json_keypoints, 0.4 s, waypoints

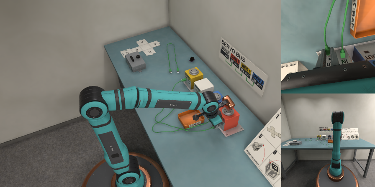R 572 -128 859, 26 -3 -97, 10 99 0, 14. Base. Camera -64 -803 2000, 24 68 -69, 89 -43 -12
{"arm": {"points": [541.5, -124.8, 975.2, 570.6, -144.8, 859.2, 574.0, -111.2, 859.2]}, "base": [0.0, 0.0, 0.000]}

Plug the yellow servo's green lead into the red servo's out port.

{"arm": {"points": [558.9, -126.9, 974.9, 588.0, -139.3, 858.7, 590.1, -119.4, 858.8]}}
